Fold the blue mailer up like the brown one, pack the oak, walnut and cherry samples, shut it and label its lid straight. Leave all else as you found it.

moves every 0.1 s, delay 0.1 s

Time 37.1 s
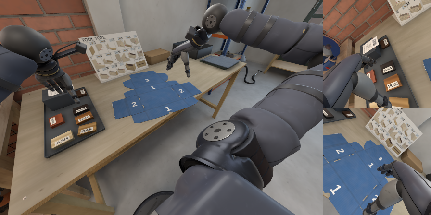C543 R519557374500600500427500568096t515488623i521606624m504606625r487607622l472604602e601523312 L410565339500600500573500432096t515512623i521394624m504394625r487393622l472396602e400546252 E453544

hold
R500498500 L500498500
R500494500e500494500 L500494500e500494500
R500489500e500488500 L500489500e500488500
R500483499e500482500 L500483499e500483500
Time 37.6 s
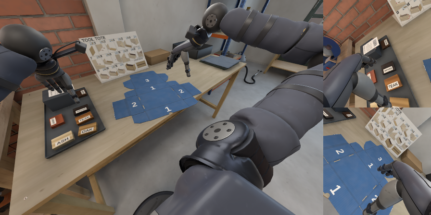C543 R519557374500600500427500568096t515488623i521606624m504606625r487607622l472604602e601523312 L410565339500600500573500432096t515512623i521394624m504394625r487393622l472396602e400545252 E453544

R500479499e500480500 L500478499e500480500
R500474499e500478500 L500474499e501476500
R500475500e499478500 L500475500e501476500
R500477500e500480501 L500478500e501479500
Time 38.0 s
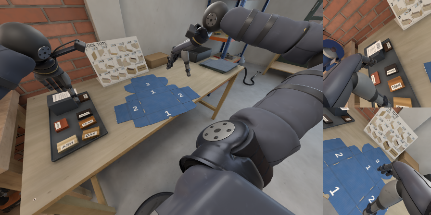C543 R519555374500600500427500568096t515488623i521606624m504606625r487607622l472604602e601522312 L410563339500600500573500432096t515512623i521394624m504394625r487393622l472396602e400544252 E453544

R500479500e500480501 L500480500e500480500
R500479500e500479500 L500479500e500479500
R500479500e500479500 L500478500e500479500
R500478500e500479500 L500478500e500479500
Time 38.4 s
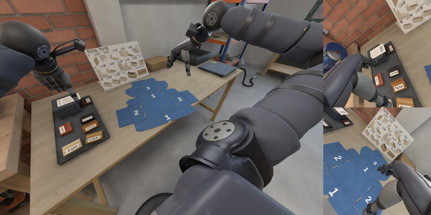C543 R519555374500600500427500568096t515488623i521606624m504606625r487607622l472604602e601522312 L410563339500600500573500432096t515512623i521394624m504394625r487393622l472396602e400545252 E453544

R500479500e500479500 L500480500e500480500
R500480500e500479500 L500480500e500480500
R500479500e500479500 L500479499e500479500
R500479499e500479500 L500479499e500479500
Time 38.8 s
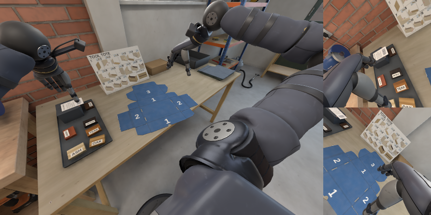C543 R519555374500600500427500568096t515488623i521606624m504606625r487607622l472604602e601522312 L410563339500600500573500432096t515512623i521394624m504394625r487393622l472396602e400545252 E453544

R500480499e500479500 L500480500e500479500
R500479500e500478500 L500479500e500479500
R500478500e500478500 L500478500e500478500
R500478500e500478500 L500478500e500478500
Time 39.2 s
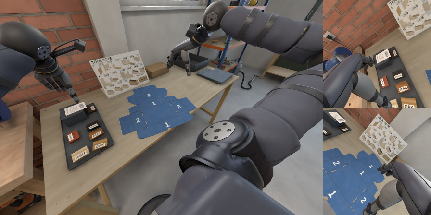C543 R519555374500600500427500568096t515488623i521606624m504606625r487607622l472604602e601523312 L410563339500600500573500432096t515512623i521394624m504394625r487393622l472396602e400545252 E453544

R500479499e500478500 L500479499e500478500
R500481499e500478500 L500481499e499480499
R500485500e501480499 L500486500e499483499
R499491500e500488500 L500491500
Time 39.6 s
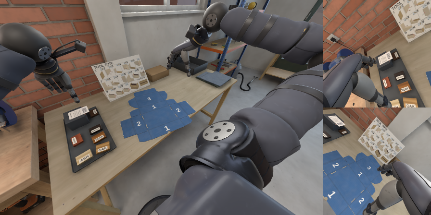C543 R519557374500600500427500568096t515488623i521606624m504606625r487607622l472604602e601523312 L410565339500600500573500432096t515512623i521394624m504394625r487393622l472396602e400546252 E453544

hold
hold
hold
hold
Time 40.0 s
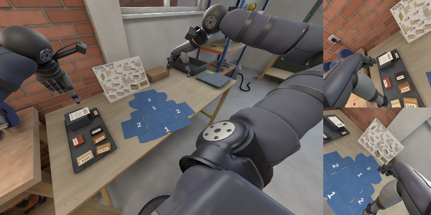C543 R519557374500600500427500568096t515488623i521606624m504606625r487607622l472604602e601523312 L410565339500600500573500432096t515512623i521394624m504394625r487393622l472396602e400546251 E453544

hold
B500500502
B500500508
B500500516
B500500524
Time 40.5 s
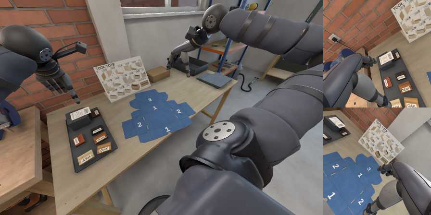C543 R519557374500600500427500568096t515488623i521606624m504606625r487607622l472604602e601523312 L410565339500600500573500432096t515512623i521394624m504394625r487393622l472396602e399546251 E453544

L498500499 B500500531
B500500538
R499499500 L499500499 B500500544
L499500499 B500500550
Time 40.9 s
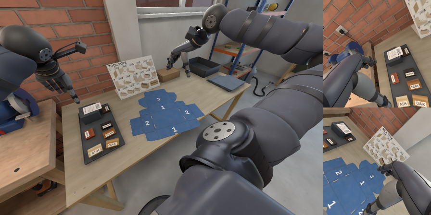C543 R519557374500600500427500568096t515488623i521606624m504606625r487607622l472604602e601523312 L410565339500600500573500432096t515512623i521394624m504394625r487393622l472396602e400546251 E453544

R499500499 B500500556
R499500499 B500500562
B500500567
R499499499 B500500571
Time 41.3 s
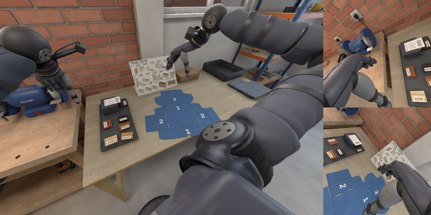C543 R519557374500600500427500568096t515488623i521606624m504606625r487607622l472604602e601523312 L410565339500600500573500432096t515512623i521394624m504394625r487393622l472396602e399546251 E453544

B500500575
L499499499 B500500578
B500500581
R499499500 B500500583
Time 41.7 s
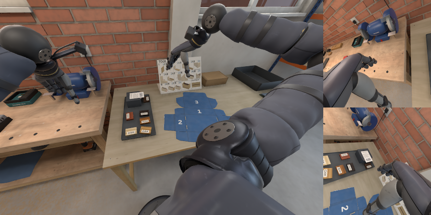C543 R519557374500600500427500568096t515488623i521606624m504606625r487607622l472604602e601523312 L409565338500600500573500432096t515512623i521394624m504394625r487393622l472396602e399546251 E453544

L500500499 B500500584
B500500585
R500500499 B500500585
B500500585
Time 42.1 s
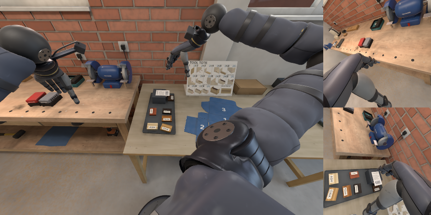C543 R519557374500600500427500568096t515488623i521606624m504606625r487607622l472604602e601523313 L409565338500600500573500432096t515512623i521394624m504394625r487393622l472396602e399546251 E453544

B500500583
B500500581
B500500579
B500500576
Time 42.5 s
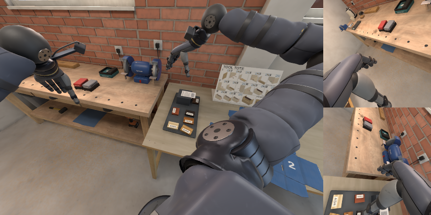C543 R519557374500600500427500568096t515488623i521606624m504606625r487607622l472604602e601523313 L409565338500600500573500432096t515512623i521394624m504394625r487393622l472396602e399546251 E453544

B500500572
B500500567
B500500562
B500500556
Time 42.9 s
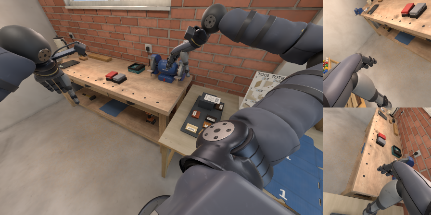C543 R519557374500600500427500568096t515488623i521606624m504606625r487607622l472604602e601523313 L409565338500600500573500432096t515512623i521394624m504394625r487393622l472396602e399546251 E453544

L501499500 B500500551
R502500500 B500500545
B500500538
L501500500 B500500531
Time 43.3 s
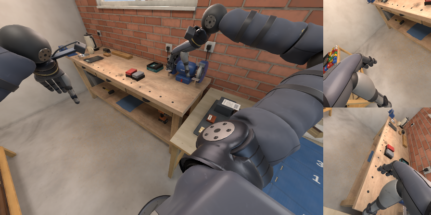C543 R519557374500600500427500568096t515488623i521606624m504606625r487607622l472604602e601523312 L410565339500600500573500432096t515512623i521394624m504394625r487393622l472396602e400546251 E453544

R501499499 B500500524
B500500517
R502500500 L502500501 B500500509
B498500503
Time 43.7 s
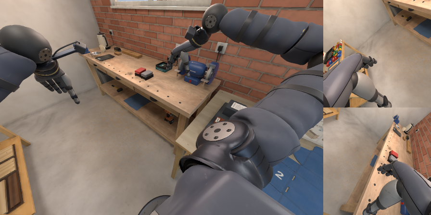C543 R519557374500600500427500568096t515488623i521606624m504606625r487607622l472604602e601523312 L410565339500600500573500432096t515512623i521394624m504394625r487393622l472396602e400546252 E453544

R501500500 B491500500
L501499499 B480500499
B469500499
B459500500
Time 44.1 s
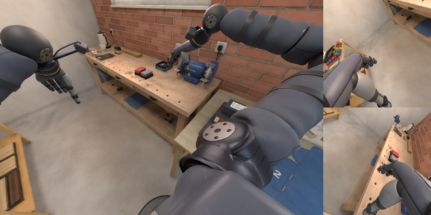C544 R520557374500600499427501568096t515488623i521606624m504606625r487607622l472604602e602523311 L410565339500600499573499432096t515512623i521394624m504394625r487393622l472396602e401546251 E453544

B451500500
B443500500
B438500500
B434500501
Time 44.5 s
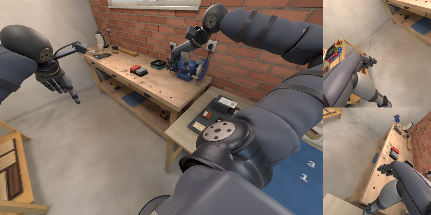C543 R519557374500600500427500568096t515488623i521606624m504606625r487607622l472604602e601523312 L410565339500600500573500432096t515512623i521394624m504394625r487393622l472396602e400546251 E453544

B433500501
B433500501
B435500500
B439500500
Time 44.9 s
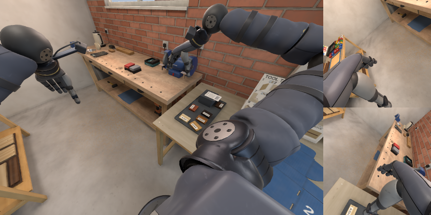C543 R519557374500600500427500568096t515488623i521606624m504606625r487607622l472604602e601523312 L410565339500600500573500432096t515512623i521394624m504394625r487393622l472396602e399546252 E453544

B444500500
B452500501
B461500501
B471500500
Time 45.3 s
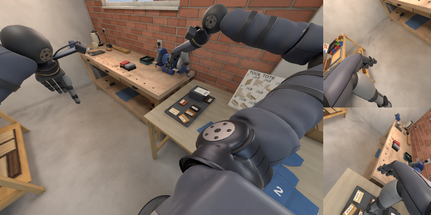C543 R519557374500600500427500568096t515488623i521606624m504606625r487607622l472604602e600523313 L410564339500600500573500432096t515512623i521394624m504394625r487393622l472396602e399546252 E453544

B482500500
B492500500
B499500497
B501500491
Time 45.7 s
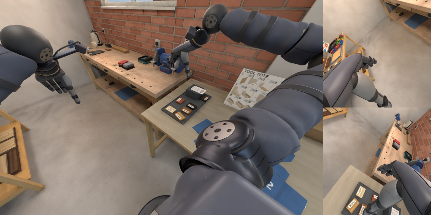C543 R519557374500600500427500568096t515488623i521606624m504606625r487607622l472604602e601523312 L410565339500600500573500432096t515512623i521394624m504394625r487393622l472396602e399546252 E453544

B501500483
B500500476
R503499499 B500500470
L502499500 B500500464
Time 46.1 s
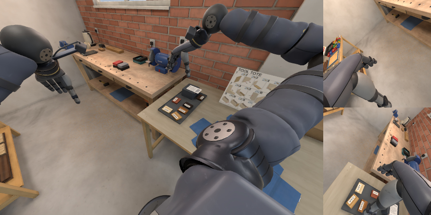C543 R519557374500600500427500568096t515488623i521606624m504606625r487607622l472604602e601523312 L410565339500600500573500432096t515512623i521394624m504394625r487393622l472396602e400546252 E453544

R501500500 B500500459
B500500453
B500500447
L502499500 B500500442
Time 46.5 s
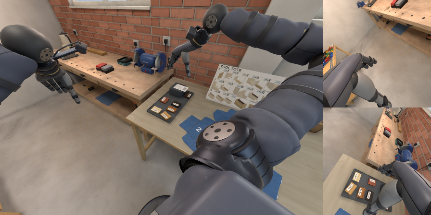C543 R520557374500600500427500568096t515488623i521606624m504606625r487607622l472604602e601523312 L410565339500600500573500432096t515512623i521394624m504394625r487393622l472396602e400546252 E453544

B500500438
B500500433
L500500500 B500500429
B500500425
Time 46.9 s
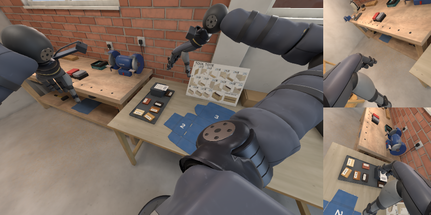C543 R520557374500600500427500568096t515488623i521606624m504606625r487607622l472604602e601523312 L410565339500600500573500432096t515512623i521394624m504394625r487393622l472396602e400545252 E453544

R501500499 B500500422
B500500419
B500500418
B500500416
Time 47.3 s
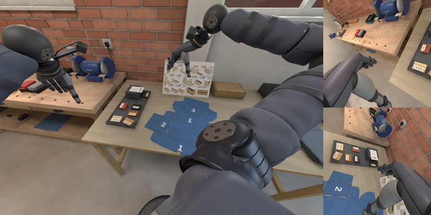C543 R520557374500600500427500568096t515488623i521606624m504606625r487607622l472604602e601523312 L410565339500600500573500432096t515512623i521394624m504394625r487393622l472396602e400545252 E453544

B500500415
B500500413
R501499500 B500500413
B500500414
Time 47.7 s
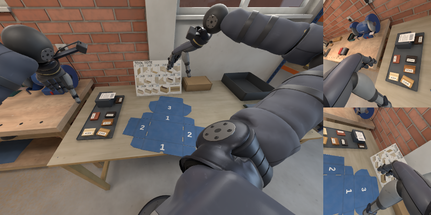C543 R520557374500600500427500568096t515488623i521606624m504606625r487607622l472604602e601523312 L410565339500600500573500432096t515512623i521394624m504394625r487393622l472396602e400545252 E453544

B500500415
B500500417
B500500419
B500500421
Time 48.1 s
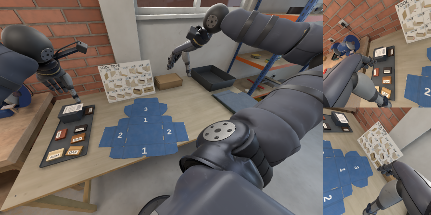C543 R520557374500600500427500568096t515488623i521606624m504606625r487607622l472604602e601523312 L410565339500600500573500432096t515512623i521394624m504394625r487393622l472396602e400545252 E453544

B500500424
B500500427
R499500499 B500500432
B500500436
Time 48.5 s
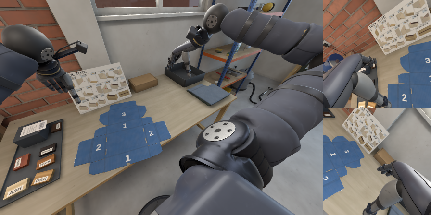C543 R520557374500600500427500568096t515488623i521606624m504606625r487607622l472604602e601523312 L410565339500600500573500432096t515512623i521394624m504394625r487393622l472396602e400545252 E453544

B500500441
B500500446
L499500499 B500500451
B500500457
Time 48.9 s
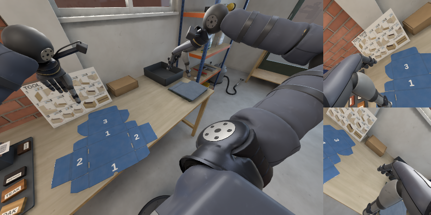C543 R520557374500600500427500568096t515488623i521606624m504606625r487607622l472604602e601523312 L410565339500600500573500432096t515512623i521394624m504394625r487393622l472396602e400545252 E453544

B500500463
B500500469
R498499499 L499500499 B500500475
B500500482
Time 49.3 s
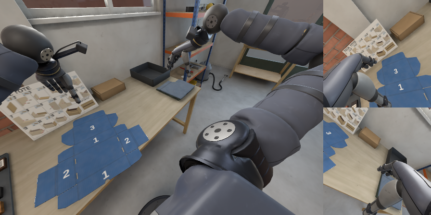C543 R520557374500600500427500568096t515488623i521606624m504606625r487607622l472604602e601523312 L410565339500600500573500432096t515512623i521394624m504394625r487393622l472396602e400546252 E453544

R499500500 L499500499 B500500489
R499500500 L498500499 B500500495
hold
hold
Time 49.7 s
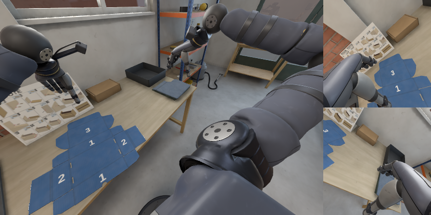C543 R519557374500600500427500568096t515488623i521606624m504606625r487607622l472604602e601523312 L410565339500600500573500432096t515512623i521394624m504394625r487393622l472396602e400546252 E453544

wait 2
E501500
E515500
E541500
E575499
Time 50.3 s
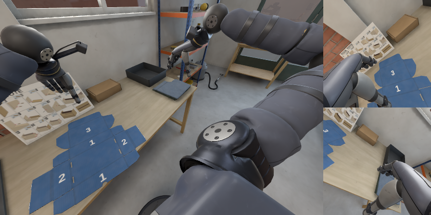C543 R524557374500600500429500570096t515488623i521606624m504606625r487607622l472604602e603523309 L413565341500600500571500430096t515512623i521394624m504394625r487393622l472396602e400546254 E454544

E608499
E631498
E641498
E637498
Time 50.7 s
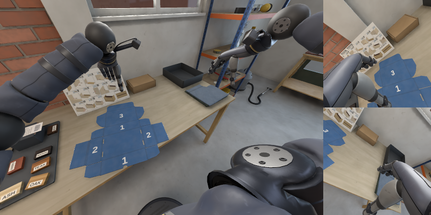C543 R584557348500600500467500594096t515488623i521606624m504606625r487607622l472604602e627523256 L470565368500600500533500406096t515512623i521394624m504394625r487393622l472396602e421546295 E480543

E619499
E590499
E553500
hold
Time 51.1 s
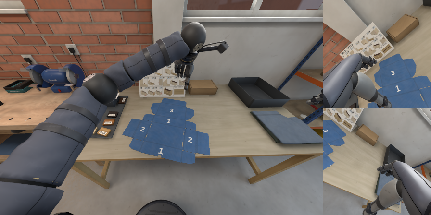C543 R629557295500600500515500599096t515488623i521606624m504606625r487607622l472604602e624523192 L538565365500600500485500401096t515512623i521394624m504394625r487393622l472396602e461546325 E508543

hold
hold
hold
hold
hold
